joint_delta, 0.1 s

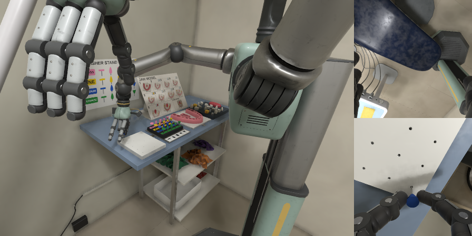R joints 96 16 -114 73 -65 16 54, 610 -83 60, -2 10 -99, -8 99 10, 10, tips 0 -16 145, 23 98 133, 0 12 146, -23 98 133. L joints 17 147 -3 112 -84 57 -165, 320 461 457, 0 0 -100, 0 -100 0, 126, tips 0 76 145, 23 -74 147, 0 -74 147, -23 -74 147. Torso joints 773. Base. Camera 164 676 520, 21 -90 -39, -97 -25 7

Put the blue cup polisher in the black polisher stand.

R535516513528474516508490t500502499i500494505m500496499r500494505 L501499500502500499501500 B500500500
